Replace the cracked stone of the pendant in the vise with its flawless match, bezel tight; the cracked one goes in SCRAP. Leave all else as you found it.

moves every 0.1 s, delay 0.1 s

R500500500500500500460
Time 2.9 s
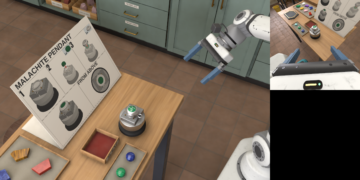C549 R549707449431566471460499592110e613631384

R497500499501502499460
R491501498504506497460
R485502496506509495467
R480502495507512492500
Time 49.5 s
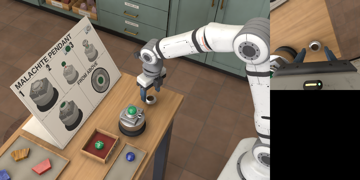C549 R513751457500600500573500568066e577640413

R500512500
R500515500
R500514500
R500513500
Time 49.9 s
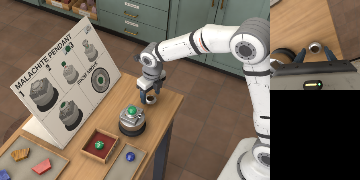C549 R513755457500600500573500568066e576641414

R499512500
hold
R500502499
hold
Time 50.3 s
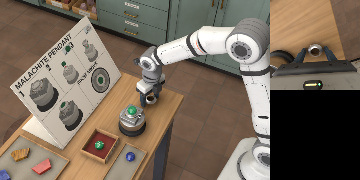C549 R513760457500600500573500568066e574643415

hold
R500500500500500500460
R500500500500500500460
R501500500500500500460
R500500500500500500460
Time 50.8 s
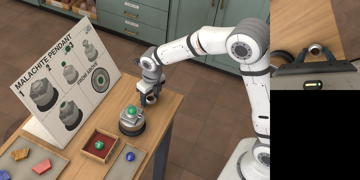C549 R513760456500600500573500568057e574643415

R500500500500500500460
R500500500500500500490
R500498500500500500490
R500489500500500500490
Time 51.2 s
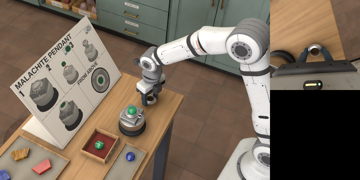C549 R513760456500600500573500568050e574643415

R500477500
R499463498500499500500
R497454494500498500500
R492452486500496500500
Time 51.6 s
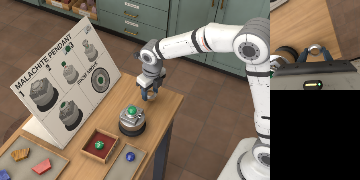C549 R513749456500600500573500569050e577640412

R487455478500494500500
R482464469500492500500
R478472462499490500500
R475481458499488500500
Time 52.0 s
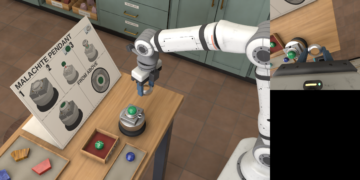C549 R507732446500600501566500575050e583637405

R474487458500488500500
R478495463500490500500
R483502472499492500500
R490511483
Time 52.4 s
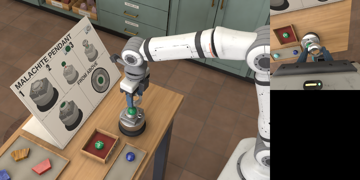C549 R497727429500600501553500585050e581637400

R495516493500498500500
R499512498
hold
hold
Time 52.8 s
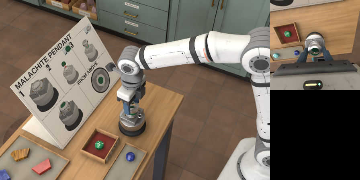C549 R495732426500600500551500586050e578638400

hold
R500505500
R501509499
R501510499
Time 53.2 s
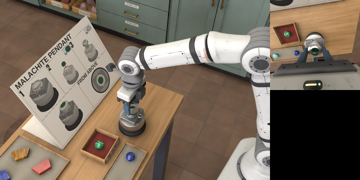C549 R495733426500600500551500586050e578638400

R501508500
R500506500
R500505500
R500503500
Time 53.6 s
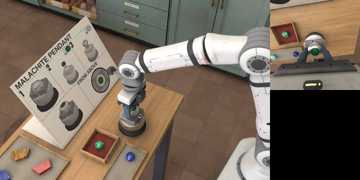C549 R496736426500600500551500586050e576638400

hold
hold
R500502500500517500500
R500502500500535500500
R500502500499547500500
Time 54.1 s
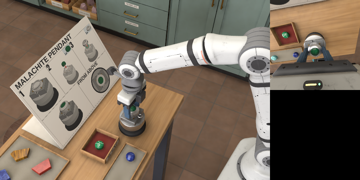C549 R496737426500600500557500582050e576638400

R500502500499553500500
R500502500500556501500
R500502500500557501500
R500502500500557500500
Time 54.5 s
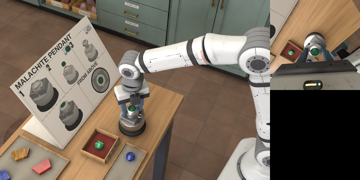C549 R496737426500600500597500524050e576638400

R500502500499557500500
R500502500500557500500
R500502500500558500500
R500502500500558500500
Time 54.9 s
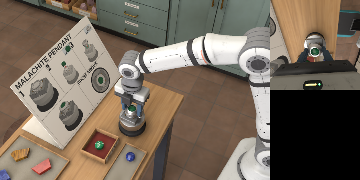C549 R496737426500600500589500455050e576638400

R500502500500557501500
R500502500500557501500
R500502500500557500500
R500502500500557500500
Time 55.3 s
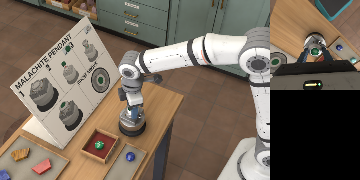C549 R496737426500600500519500402050e576638400

R500502500500557500500
R500502500500557500500
R500502500500557500500
R500502500500557500500
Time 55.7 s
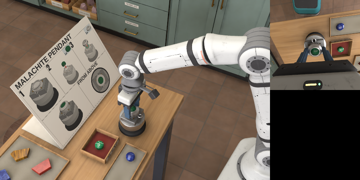C549 R496737426500600500442500418050e576638400

R500502500500557501500
R500502500500557501500
R500502500500557501500
R500502500499557501500
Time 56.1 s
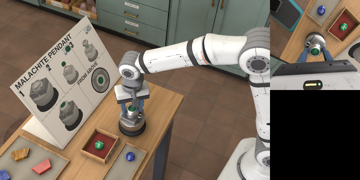C549 R496737426500600500403500476050e576638400

R500502500499557501500
R500502500500557501500
R500502500500557500500
R500502500500557500500
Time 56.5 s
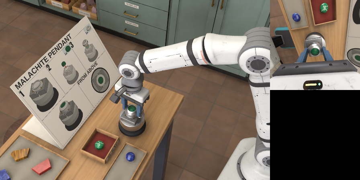C549 R496737426500600500421500561050e576638400

R500502500500557500500
R500502500500552500500
R500502500500544500500
R500502500500527500500
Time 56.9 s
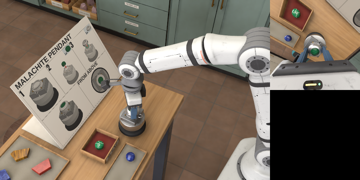C549 R496737426500600500479500598049e576638400

hold
hold
hold
R500502500500500500510
hold
